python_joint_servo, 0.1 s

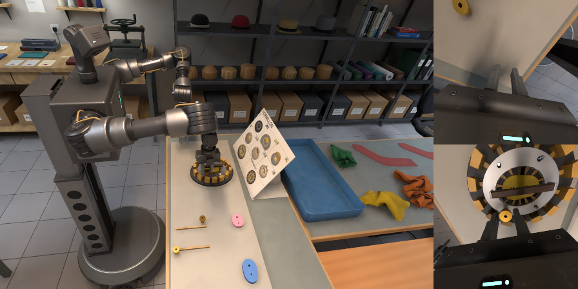R joints 105 11 -128 101 -53 9 -97, 511 -126 75, 0 0 -100, 100 7 0, 32. L joints 103 14 -118 120 -63 -1 -66, 419 120 85, 0 0 -100, -98 -20 0, 24. Torso joints 744. Base. Camera 328 -964 904, 20 77 -61, 98 -20 7
right.servo_j([1.841, 0.196, -2.229, 1.755, -0.931, 0.159, -1.689])
right.gripper.move(0.032)
left.servo_j([1.794, 0.250, -2.057, 2.096, -1.091, -0.016, -1.153])
left.gripper.move(0.024)
torso.move(0.744)
base.move(0.000, 0.000, 0.000)

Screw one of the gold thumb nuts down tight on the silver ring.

right.servo_j([1.843, 0.193, -2.235, 1.753, -0.927, 0.163, -2.212])
